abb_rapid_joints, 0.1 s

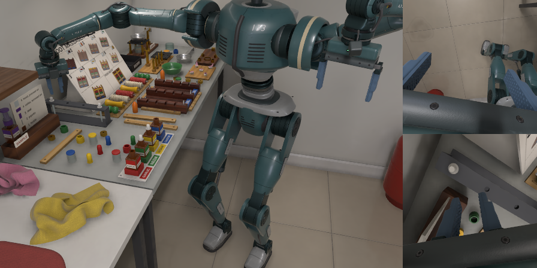R joints 100 69 -113 56 -88 82 -78, 443 -637 139, -7 -14 -99, -90 43 0, 27. L joints 16 119 5 114 125 -98 24, 305 396 373, 0 0 -100, 0 -100 0, 110. Torso joints 405. Base. Camera 1174 567 753, -70 -48 -53, -57 82 1
T_ROB_R: MoveAbsJ [99.6,69.5,-113.5,56.2,-87.8,81.7,-77.9], vmax, fine, tool0;
T_ROB_R: g_MoveTo 26.9;
T_ROB_L: MoveAbsJ [16.3,118.6,5.0,114.3,124.6,-97.6,23.8], vmax, fine, tool0;
T_ROB_L: g_MoveTo 110.0;
Set_torso [405.3];
Set_base [0.0,0.0,0.0];

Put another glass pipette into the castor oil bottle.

T_ROB_R: MoveAbsJ [95.7,64.3,-115.3,40.5,-83.1,79.4,-85.7], vmax, fine, tool0;
T_ROB_L: MoveAbsJ [16.3,118.6,5.0,114.4,124.6,-97.5,23.8], vmax, fine, tool0;
Set_base [-0.1,0.0,0.0];
